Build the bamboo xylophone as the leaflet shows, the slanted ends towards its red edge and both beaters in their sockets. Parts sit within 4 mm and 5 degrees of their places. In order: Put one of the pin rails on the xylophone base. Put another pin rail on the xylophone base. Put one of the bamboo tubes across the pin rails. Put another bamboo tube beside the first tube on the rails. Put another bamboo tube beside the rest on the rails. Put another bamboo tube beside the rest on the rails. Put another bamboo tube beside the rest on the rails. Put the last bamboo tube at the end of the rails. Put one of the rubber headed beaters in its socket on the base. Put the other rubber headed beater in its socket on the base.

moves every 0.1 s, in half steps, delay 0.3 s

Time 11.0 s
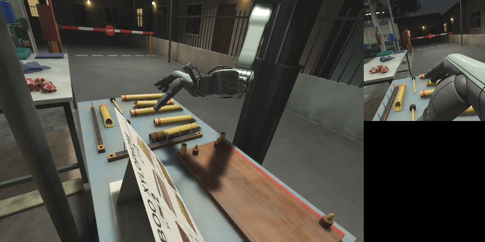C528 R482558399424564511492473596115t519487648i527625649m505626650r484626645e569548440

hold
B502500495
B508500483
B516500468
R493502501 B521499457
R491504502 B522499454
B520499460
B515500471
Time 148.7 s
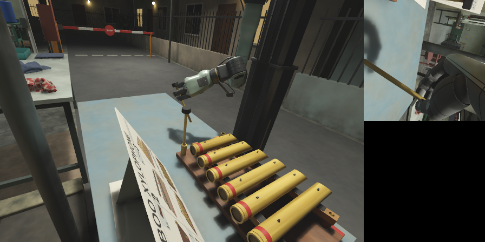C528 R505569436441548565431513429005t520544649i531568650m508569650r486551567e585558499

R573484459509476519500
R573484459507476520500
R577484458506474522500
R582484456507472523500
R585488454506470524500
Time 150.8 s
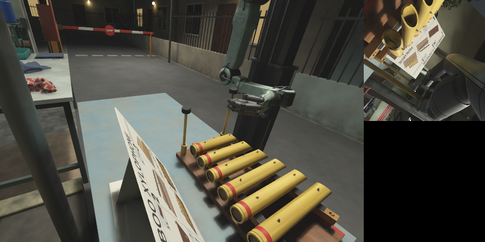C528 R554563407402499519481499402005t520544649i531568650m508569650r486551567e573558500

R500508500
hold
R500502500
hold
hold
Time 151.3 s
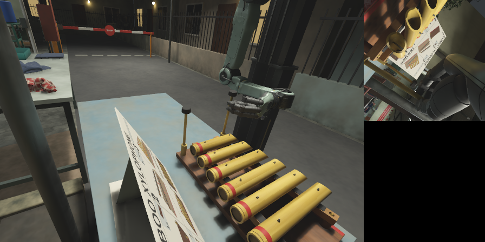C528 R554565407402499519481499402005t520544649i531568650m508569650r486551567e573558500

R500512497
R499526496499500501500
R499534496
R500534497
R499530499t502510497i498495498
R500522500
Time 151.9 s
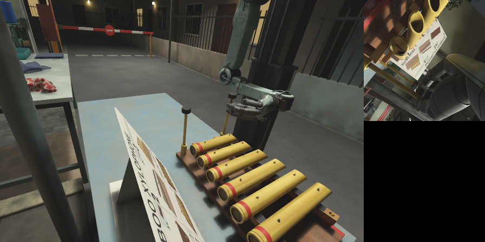C528 R554568406402498519481498402005t520544649i531568650m508569650r486551567e574558499

R500512500
hold
hold
Rt502507498i500496499m500496498
Rt501503500i500499500m500499500
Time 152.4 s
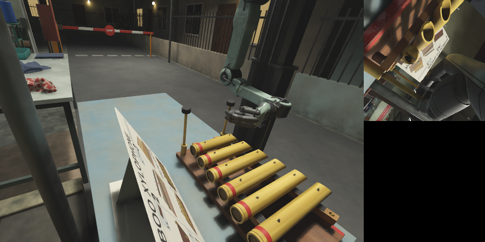C528 R554575406402498519481498402005t519544649i530568649m508569650r486551567e574558498

Rt500499500i500501500m500501500
hold
Ri500501500m500501500
Rt500499500i500501500m500501500
Rt500497500i500503500m500503500
Rt500493500i500507500m500506500r500499504
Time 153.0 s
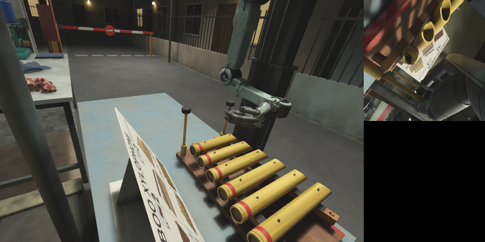C528 R554575406402498519481498402009t519542649i530569650m508570650r486551567e574558498

Rt500491500i500510500m500509500r500499506
Ri500507500r500499506
Rr500499507
Rr500499506
Rr500499505
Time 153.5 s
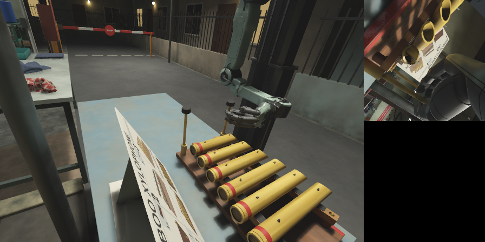C528 R554575406402498519481498402025t519534649i530578650m508578650r486550572e574558498

hold
hold
R520500495t501497500i500504500m500503500
R542498492t501494500i500506500m500505500
R554488489
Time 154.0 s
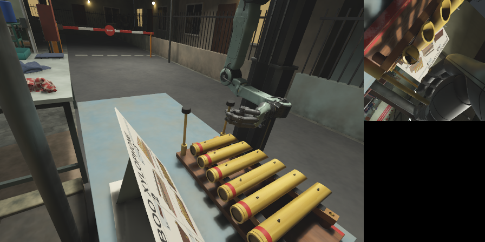C528 R554575406402498519481498402029t519532649i530580650m508580650r486549579e574558498

R559474488t500497500
R557460489
R550452490
R539458492
R530468495
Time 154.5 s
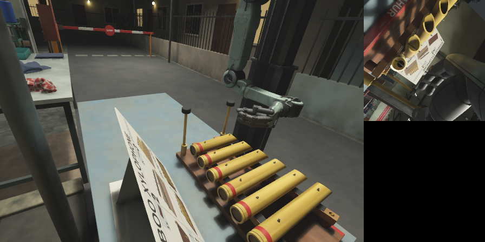C528 R567571403402498519481498402040t520527649i530585650m508585650r486549579e578559492

R516484497
hold
hold
hold
hold
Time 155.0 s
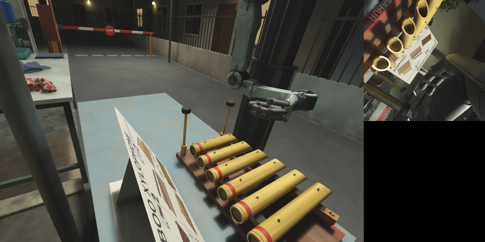C528 R575563402402498519481498402040t520526649i530585650m508585650r486549579e582559486

hold
hold
hold
hold
hold
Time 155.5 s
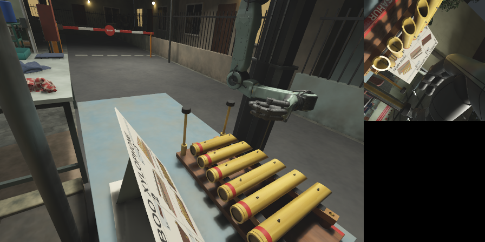C528 R575563402402498519481498402040t520526649i530585650m508585650r486549579e582559486

hold
hold
hold
hold
hold
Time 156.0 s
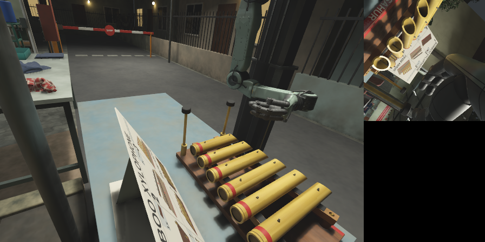C528 R575563402402498519481498402040t520526649i530585650m508585650r486549579e582559486

done
